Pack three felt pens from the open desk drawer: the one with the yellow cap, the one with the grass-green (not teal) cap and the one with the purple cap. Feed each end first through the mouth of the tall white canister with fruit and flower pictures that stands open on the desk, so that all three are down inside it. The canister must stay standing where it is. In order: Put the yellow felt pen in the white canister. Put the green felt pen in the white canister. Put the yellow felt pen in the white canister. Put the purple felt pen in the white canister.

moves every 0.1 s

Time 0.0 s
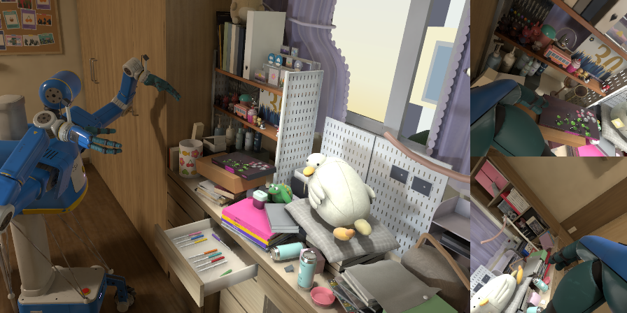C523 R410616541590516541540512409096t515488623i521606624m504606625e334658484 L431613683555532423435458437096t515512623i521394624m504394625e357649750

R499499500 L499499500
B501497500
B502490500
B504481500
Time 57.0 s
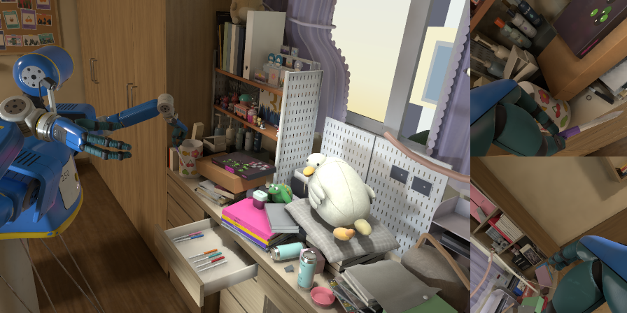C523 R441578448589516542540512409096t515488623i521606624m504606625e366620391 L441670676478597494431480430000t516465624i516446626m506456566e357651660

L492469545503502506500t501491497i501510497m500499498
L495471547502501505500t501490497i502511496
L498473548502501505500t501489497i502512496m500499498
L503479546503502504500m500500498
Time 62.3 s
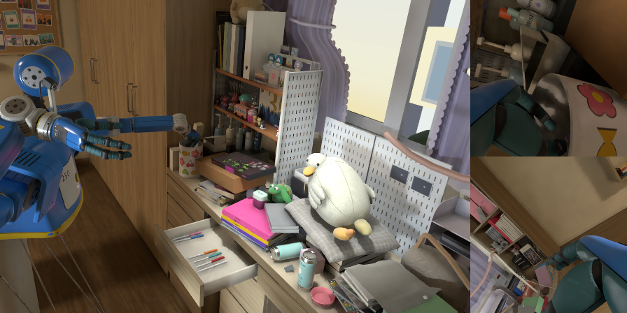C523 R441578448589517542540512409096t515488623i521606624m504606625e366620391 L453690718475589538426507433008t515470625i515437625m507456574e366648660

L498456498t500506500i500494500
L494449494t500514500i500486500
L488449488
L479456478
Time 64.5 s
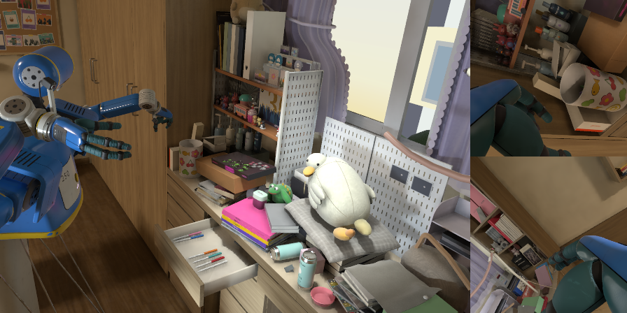C523 R441578448589517542540512409096t515488623i521606624m504606625e366620391 L422656686475589537426507433029t515484625i515423625m507456574e337640660

done
